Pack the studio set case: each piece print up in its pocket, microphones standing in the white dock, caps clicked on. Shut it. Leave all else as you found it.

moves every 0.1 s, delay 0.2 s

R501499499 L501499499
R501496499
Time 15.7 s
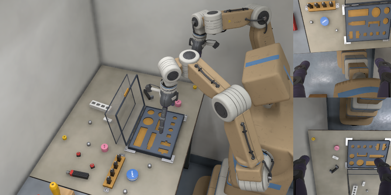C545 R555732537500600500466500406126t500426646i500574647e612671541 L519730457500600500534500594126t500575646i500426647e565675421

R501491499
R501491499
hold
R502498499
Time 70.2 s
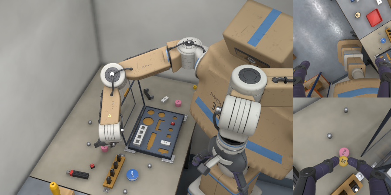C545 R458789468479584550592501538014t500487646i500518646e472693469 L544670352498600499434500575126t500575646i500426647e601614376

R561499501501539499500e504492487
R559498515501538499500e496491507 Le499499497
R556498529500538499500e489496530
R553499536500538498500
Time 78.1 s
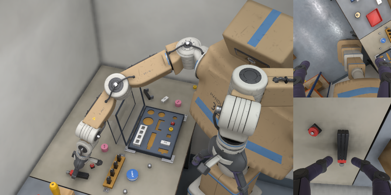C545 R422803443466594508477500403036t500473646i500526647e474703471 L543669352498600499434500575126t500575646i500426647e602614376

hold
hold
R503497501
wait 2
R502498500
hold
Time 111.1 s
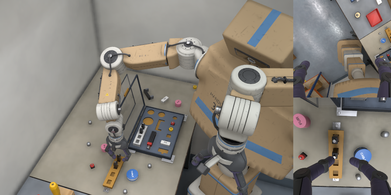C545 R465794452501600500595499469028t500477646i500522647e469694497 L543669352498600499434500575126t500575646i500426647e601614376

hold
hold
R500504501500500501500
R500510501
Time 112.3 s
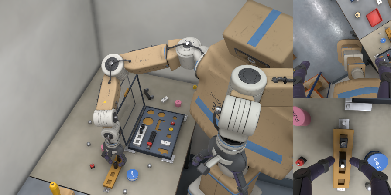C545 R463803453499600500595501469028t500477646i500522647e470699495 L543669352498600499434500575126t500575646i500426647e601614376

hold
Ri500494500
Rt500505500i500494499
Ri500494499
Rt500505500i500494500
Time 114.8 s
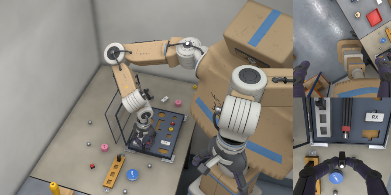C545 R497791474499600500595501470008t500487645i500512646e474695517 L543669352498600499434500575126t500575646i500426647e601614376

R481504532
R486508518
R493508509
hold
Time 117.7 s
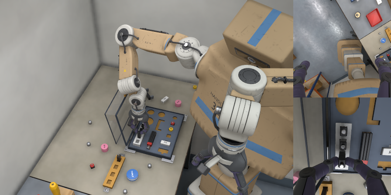C545 R490796492500600500595501470008t500487645i500511646e482691532 L543669352498600499434500575126t500575646i500426647e601614376

hold
hold
R501502500
R501506500
R501507500
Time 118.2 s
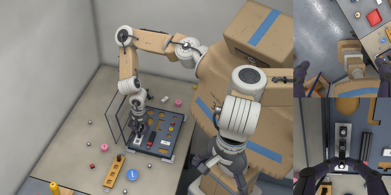C545 R490797492500600500595501470008t500487645i500511646e482691532 L543669352498600499434500575126t500575646i500426647e601614376

R501505500
hold
hold
hold
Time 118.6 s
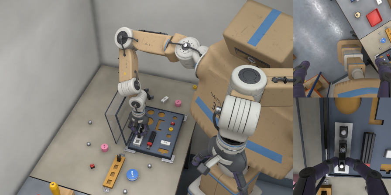C545 R490800492500600501595501470008t500487645i500511646e481693531 L543669352498600499434500575126t500575646i500426647e601614376

Rt500509497i500486494
Rt500499500i500499500
Rt500498500i500502500
Rt500496500i500504500
Rt500493500i500508500
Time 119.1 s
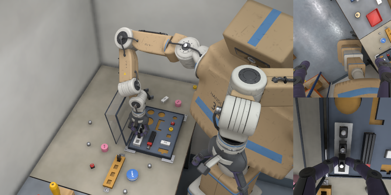C545 R490800492500600500595501470010t500485646i500513646e481693531 L543669352498600499434500575126t500575646i500426647e601614376

Rt500492500i500509500
Rt500496500i500506500
hold
R502495500
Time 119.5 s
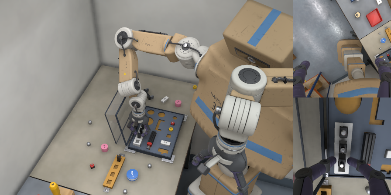C545 R490800492500600500595501470026t500478646i500520646e481693531 L543669352498600499434500575126t500575646i500426647e601614376

R501489500
R501483500
R501478500
R506481495
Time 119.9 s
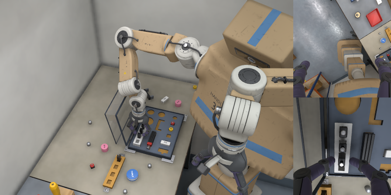C545 R490798492499600500595501470027t500478646i500522646e482691533 L543669352498600499434500575126t500575646i500426647e601614376

R513489487e491500487
R520497474501500499500
R522499460503500499500t500499500
R515499450506500498500
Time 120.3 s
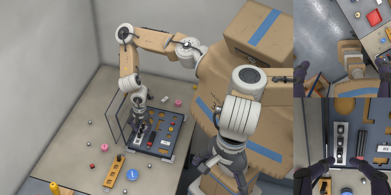C545 R493792489499600500595501470027t500478646i500522646e479691528 L544669352498600499434500575126t500575646i500426647e601615376

R499499444507500498500
R481499445508500497500
R468499453508500497500e492493442
R457498465508501497500e495485454
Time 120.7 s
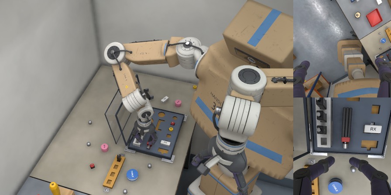C545 R495793468502600508595500470028t500477646i500522646e470697499 L543670352498600499434500575126t500575646i500426647e601615376

R449498476507501498500
R451499493506500499500
R461500512504500499500
R474503520502500500500
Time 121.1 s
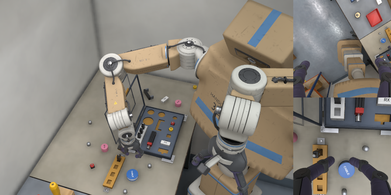C545 R477793455507598519595499469028t500477646i500522646e469693484 L543669352498600499434500575126t500575646i500426647e601614376

R486507517501500501500
R494507509
R499503503
hold
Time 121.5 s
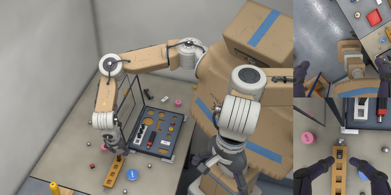C545 R467795461508597522595499469028t500477646i500522646e469693486 L543669352498600499434500575126t500575646i500426647e601614376

hold
hold
R501504501
R501510500501500500500
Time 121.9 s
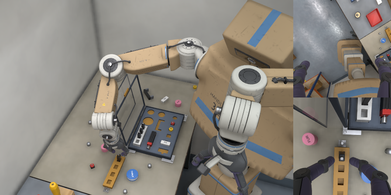C545 R467796461507597522595500469028t500477646i500522646e469693486 L543669352498600499434500575126t500575646i500426647e601614376

R502514500
R502513500
R502510501500500501500
R501507500
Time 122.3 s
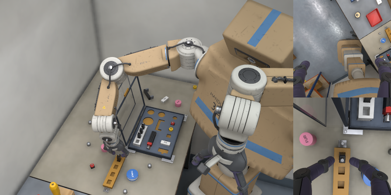C545 R467800462508597523595500469028t500477646i500522646e470697484 L543669352498600499434500575126t500575646i500426647e601614376

hold
hold
hold
Rt500504500i500496500
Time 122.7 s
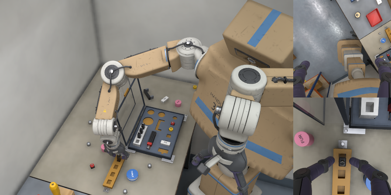C545 R466803462507597523595500469028t500477646i500522646e470698483 L543669352498600499434500575126t500575646i500426647e601614376

hold
Rt500504500i500496500
Rt500504500i500496500
Rt500504500i500496500
Rt500504500i500496500
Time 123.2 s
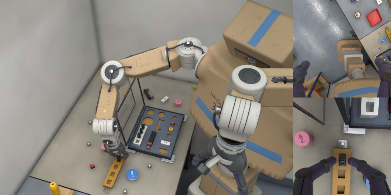C545 R466803462507597523595500469020t500481646i500518646e470698483 L543669352498600499434500575126t500575646i500426647e601614376

Rt500504500i500496500
Rt500504500i500496500
Rt500499500i500499500
R502499500t500506497i500489495
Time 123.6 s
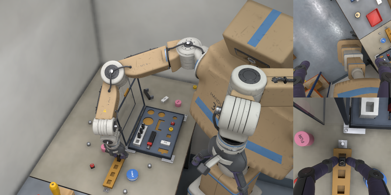C545 R466803462507597523595500469012t500486646i500514647e470698483 L543669352498600499434500575126t500575646i500426647e601614376

Rt500513494i500479490
Rt500519491i500474486
R501495500
R501491500i500475487
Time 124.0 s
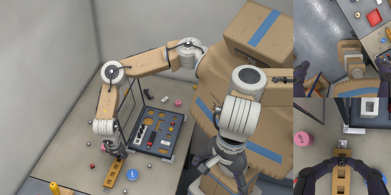C545 R467803462507597523595500469008t500487645i500512646e470698483 L543669352498600499434500575126t500575646i500426647e601614376

R501486500
R502482501
R504478502
R509476503
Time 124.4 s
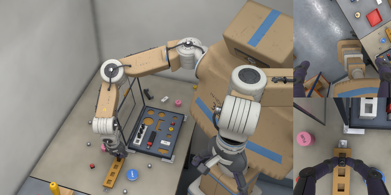C545 R466800462507597523595500469008t500487645i500512645e470696485 L543669352498600499434500575126t500575646i500426647e601614376

R521480507e497487509
R537487514e499494515
R546493523e500499521
R547496534
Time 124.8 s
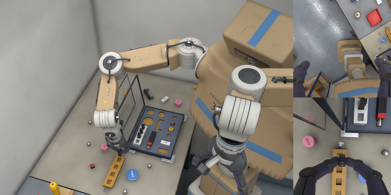C545 R472792464506597523595501469008t500487645i500512645e468691491 L543669352498600499434500575126t500575646i500426647e601614376

R536498540
R519499540
R506503532
R499509519
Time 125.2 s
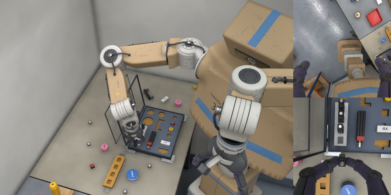C545 R488791477506597522595501469008t500487645i500512645e470692503 L544669352498600499434500575126t500575646i500426647e601615376

R499510507
R500505501
hold
hold
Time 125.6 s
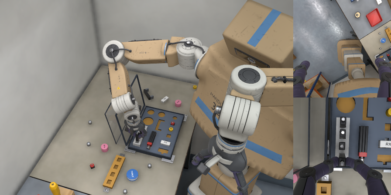C545 R488795484507597523595500469008t500487645i500512645e471693507 L543669352498600499434500575126t500575646i500426647e601615376

hold
R501501500500499500500
R500503499
R501503499
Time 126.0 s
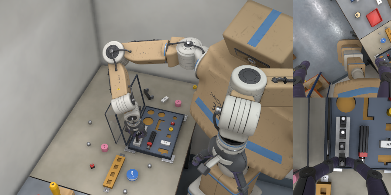C545 R488795484507597523595500469008t500487645i500512645e471693507 L543669352498600499434500575126t500575646i500426647e601615376

R502502499
R502502500
R501502500
hold
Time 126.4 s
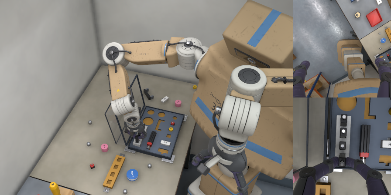C545 R487797484507597523595500470008t500487645i500512645e471694506 L543669352498600499434500575126t500575646i500426647e601615376

hold
hold
R502502500
R501506500
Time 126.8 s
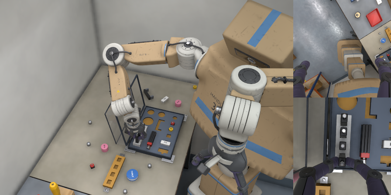C545 R487797484507597523595500470008t500487645i500512645e471695506 L543669352498600499434500575126t500575646i500426647e601615376

R501507500
R501505500
hold
hold
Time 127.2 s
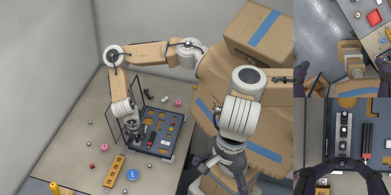C545 R487800484507597523595500470008t500487645i500512645e471696505 L543669352498600499434500575126t500575646i500426647e601615376

hold
Rt500509496i500487494
Rt500501500i500499500
Rt500498500i500502500
Rt500496500i500504500
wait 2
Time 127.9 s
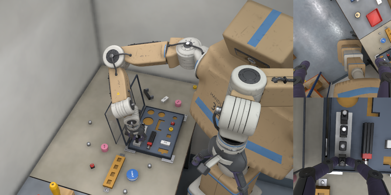C545 R487800484507597523595500470012t500485646i500514646e471696505 L543669352498600499434500575126t500575646i500426647e601615376

Rt500498500i500502500
Rt500498500i500502500
R502495500i500502501
R502489500t500498501
R501483500
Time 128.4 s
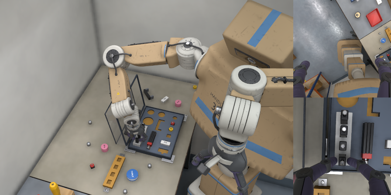C545 R487800484507597523595500470019t500482645i500518646e471696506 L543669352498600499434500575126t500575646i500426647e601615376

R501478500
R506481495
R514490487
R521497474
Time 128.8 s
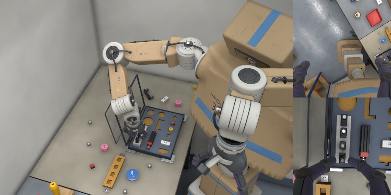C545 R487793484507597523595500470022t500480646i500519647e471693507 L543669352498600499434500575126t500575646i500426647e601615376

R525500460500500500500e495507453
R513501453498500501500
R490501451497500501500
R468501458497500501500
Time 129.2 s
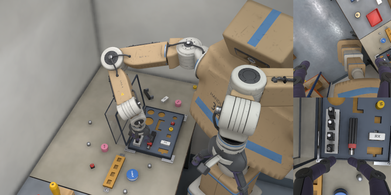C545 R495793472507597522596500470022t500480646i500519647e469695491 L543669352498600499434500575126t500575646i500426647e601614376

R451501467496500501500
R445501482496500501500
R441501494496500502500
R439500505496500502500
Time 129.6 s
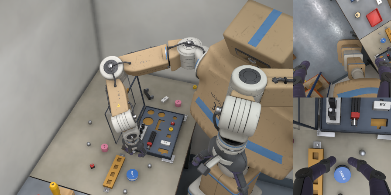C545 R480794456506598518595500470022t500480646i500519647e469694485 L543669352498600499434500575126t500575646i500426647e601614376

R440500514496500502500
R441500520496500502500e499496506
R442501524496500503500e500497503
R447501529496500503500
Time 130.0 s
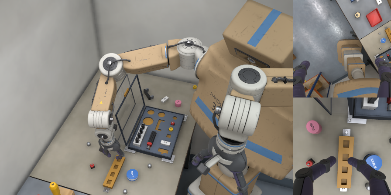C545 R455795458505599513595499470022t500480646i500519647e469692488 L543669352498600499434500575126t500575646i500426647e601614376

R450501537496500502500
R460501546497500502500
R471500554497500503500
R483500560497500503500
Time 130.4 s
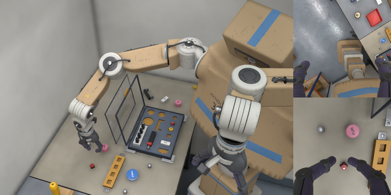C545 R433796470503600507595499470022t500480646i500519647e469694489 L543669352498600499434500575126t500575646i500426647e601614376

R491500563496500502500
R497501562497501502500
R502501563497501502500
R504503557
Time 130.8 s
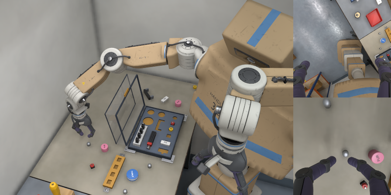C545 R425797495501600502595500470022t500480646i500519647e470694504 L543669352498600499434500575126t500575646i500426647e601614376

R505506550
R504509535
R503512519
R502511508
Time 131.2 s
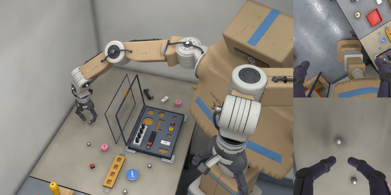C545 R426800517500600500595500469022t500480646i500519647e473697513 L544669352498600499434500575126t500575646i500426647e601614376

hold
hold
R503498499499500500500
hold
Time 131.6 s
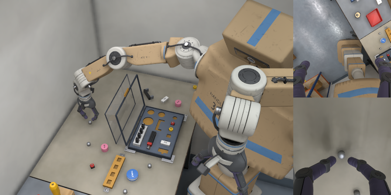C545 R426804520500600500595500469022t500480646i500519647e474701511 L543669352498600499434500575126t500575646i500426647e601614376

hold
hold
hold
hold
R502497499
